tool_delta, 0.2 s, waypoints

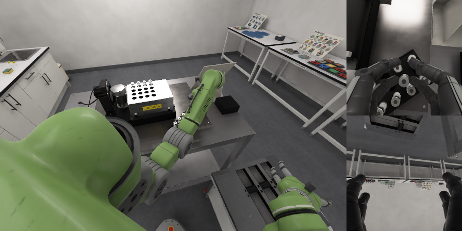R 438 505 152, 69 57 44, -53 0 85, 126, tips 18 -74 147, 18 74 147, -18 74 147, -18 -74 147. L 132 527 631, -16 87 47, 94 0 33, 13, tips 18 14 147, 18 -14 146, -18 -17 148, -18 17 147. Base. Head 42 46. Camera 1683, 0 72 69, 100 0 0

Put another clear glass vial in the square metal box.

R500500500500500500500t500500500i500500500m500500500r500500500 L532487458502500498501t500500500i500499501m500502500r500497499 B500500500
